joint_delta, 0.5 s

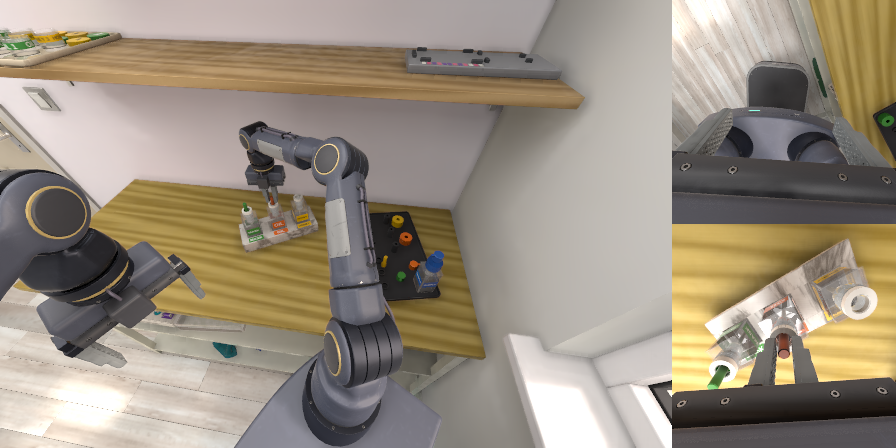R joints 34 45 31 56 -42 81 49, 566 -446 172, 0 0 -100, -83 -56 0, 16. L joints -58 19 -7 89 -10 89 53, 308 -25 369, 0 0 -100, 0 -100 0, 110. Torso joints 557. Base. Head -54 47. Camera 19 -66 730, 40 -55 -74, -81 -59 0

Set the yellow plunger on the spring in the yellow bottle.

R492485500486507525493507 L500499500501500500500500 B500500500 E501500
